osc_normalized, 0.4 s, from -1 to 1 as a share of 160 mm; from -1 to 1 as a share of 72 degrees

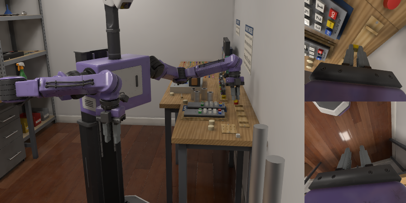R 373 -307 141, 0 0 -100, 92 38 0, 28. L 361 634 76, 16 -11 -98, 59 81 0, 15. Base. Camera 1198 -962 589, -66 70 -29, 73 68 -3

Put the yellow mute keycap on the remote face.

[0.000, 0.000, 0.000, 0.000, 0.000, 0.000, 0.41, -0.010, -0.329, 0.031, 0.002, 0.001, -0.594, 0.99, 0.000, 0.000, 0.000]
